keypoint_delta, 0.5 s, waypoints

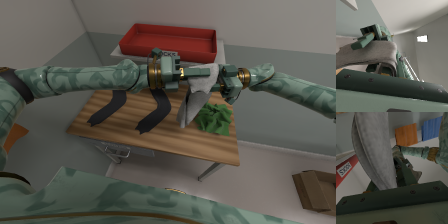R 92 278 317, -100 2 -8, 8 -2 -100, 47. L 102 228 294, 100 -1 6, 1 -90 -44, 5. Base. Head 11 54. Camera 1433, 0 81 58, 100 0 0

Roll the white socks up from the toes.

R500499499501501493499501508 L500500500500496498500504502 B500500500
